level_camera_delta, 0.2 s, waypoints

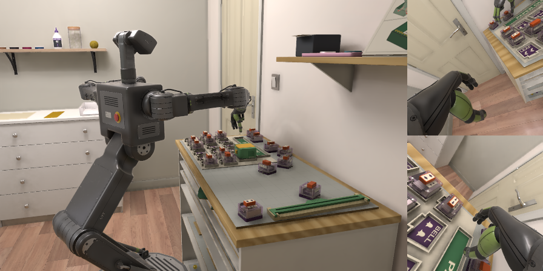R 186 401 1742, 16 99 5, -26 0 96, 66, tips 15 6 124, 24 88 125, 6 88 125, -10 41 64, -21 39 58. L -270 340 1905, 0 100 0, -92 0 -39, 60, tips 15 -9 125, 24 -84 125, 7 -84 126, -10 -41 66, -21 -39 59. Base. Camera 1339, 0 24 97, 100 1 0

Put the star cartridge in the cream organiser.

R551500488502500490500t500500500i500500500m500500500r500500501l500500501 L500500500500500500499t500500500i500500500m500500500r500500499l500500499 B500500500
